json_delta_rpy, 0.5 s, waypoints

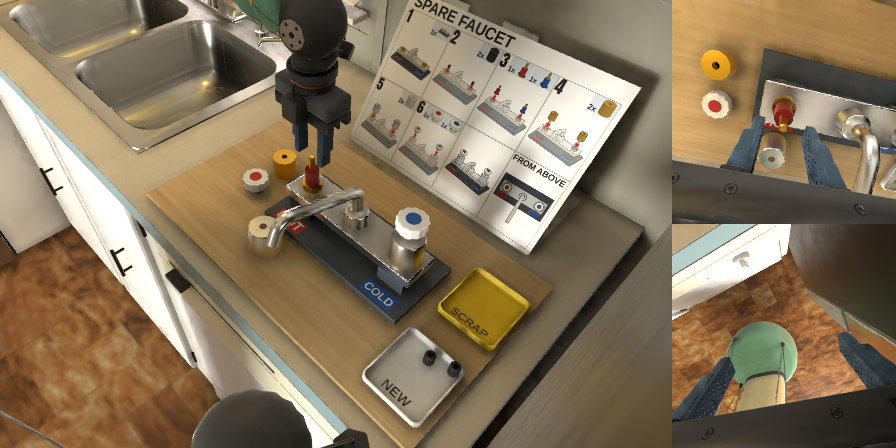R 468 -277 980, 0 0 -100, 0 -100 0, 110. L 747 117 1065, 0 0 -100, 22 -98 0, 40. Base. Camera 450 -398 1575, 37 54 -75, 85 -53 3

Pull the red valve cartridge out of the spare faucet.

{"right": {"position": {"x": -0.3, "y": 0.9, "z": 1.0}, "rotation": {"roll": -0.1, "pitch": 0.0, "yaw": 0.0}}, "left": {"position": {"x": -0.7, "y": 0.7, "z": -47.0}, "rotation": {"roll": -0.2, "pitch": -0.1, "yaw": 0.0}}}
